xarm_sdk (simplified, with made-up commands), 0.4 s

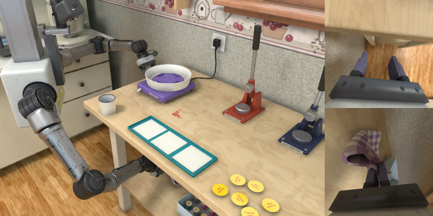R 580 -192 388, 79 25 -56, 54 17 83, 7. L 576 220 757, 30 -47 -83, -89 -45 -7, 52. Base. Camera 338 -1230 1425, 17 83 -53, 98 -21 -1
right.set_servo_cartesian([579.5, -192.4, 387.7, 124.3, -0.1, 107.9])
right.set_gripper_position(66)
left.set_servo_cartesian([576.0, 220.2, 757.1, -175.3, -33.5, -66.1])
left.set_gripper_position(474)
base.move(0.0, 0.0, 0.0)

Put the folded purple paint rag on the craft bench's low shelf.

right.set_servo_cartesian([517.3, -213.7, 328.8, 138.1, 0.0, 108.2])
right.set_gripper_position(44)
left.set_servo_cartesian([576.0, 220.4, 757.2, -175.2, -33.5, -66.1])
base.move(0.0, 0.2, 0.0)
